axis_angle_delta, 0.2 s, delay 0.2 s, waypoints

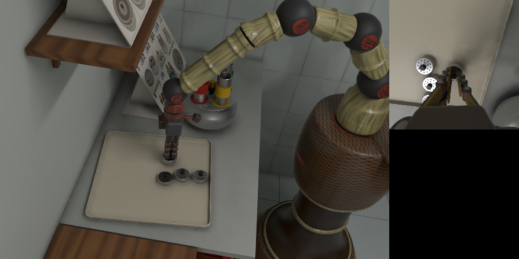R 714 -1 54, 1 0 -100, 0 -100 0, 13. Camera 883 1023 1168, -17 -70 -69, -98 15 9

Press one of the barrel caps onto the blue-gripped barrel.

position: -1.2 -4.7 5.0; rotation: 0.40 0.38 0.84 0.3; gripper: 0.0
